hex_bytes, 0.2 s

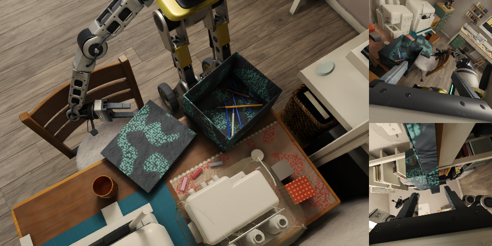R -213 1037 455, 100 2 3, -2 100 -2, 68. L 248 605 754, -62 51 -60, -78 -29 55, 110. Camera 1063, 0 93 36, 100 0 0

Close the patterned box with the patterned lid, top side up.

80987B8298167F97F8622800800800800800800000
